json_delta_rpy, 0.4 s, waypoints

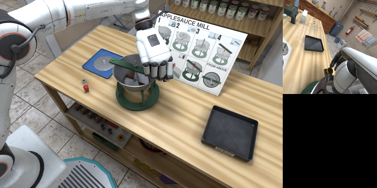R 652 -192 185, 0 -4 -100, -45 -89 4, 15, tips 25 41 155, 24 92 156, 9 62 105, -14 57 93, -31 55 85. Base. Camera 212 -464 729, 46 40 -79, 62 -79 -3

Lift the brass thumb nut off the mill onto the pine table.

{"arm": {"position": {"x": -0.3, "y": 1.2, "z": -3.3}, "rotation": {"roll": 0.1, "pitch": 0.9, "yaw": -26.4}, "thumb": {"thumb_x": -0.1, "thumb_y": 0.1, "thumb_z": 0.0}, "index": {"index_x": 0.0, "index_y": -0.4, "index_z": -0.1}, "middle": {"middle_x": -0.1, "middle_y": 0.2, "middle_z": 0.3}, "ring": {"ring_x": 0.0, "ring_y": 0.0, "ring_z": 0.1}, "little": {"little_x": 0.3, "little_y": 0.0, "little_z": 0.1}}, "base": {"forward": -0.1, "left": 0.1, "turn_left": 0.0}}
